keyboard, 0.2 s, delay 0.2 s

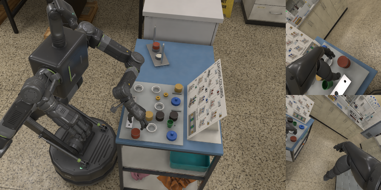R -238 857 560, 0 100 0, 95 0 -32, 96, tips 15 -12 123, 21 106 124, 4 106 125, -13 107 122, -28 104 102. L 7 1201 818, 0 100 1, -86 -1 51, 60, tips 15 -9 124, 23 -84 125, 6 -84 125, -10 -40 66, -22 -39 60. Base. Camera 1283, 3 76 65, 100 -3 0

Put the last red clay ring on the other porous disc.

L> f4 s4
